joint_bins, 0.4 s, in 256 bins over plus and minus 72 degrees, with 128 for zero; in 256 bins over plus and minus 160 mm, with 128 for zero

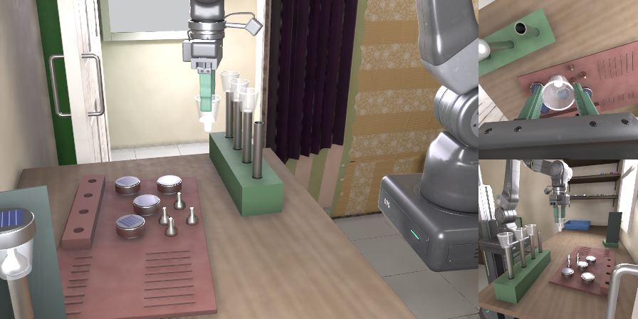R joints 6 31 80 0 69 6, 551 -112 254, 0 0 -100, 20 98 0, 47. Torso joints 455. Camera 628 818 527, -14 -91 -39, -99 14 1

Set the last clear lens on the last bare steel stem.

136 112 146 128 126 120 82 128
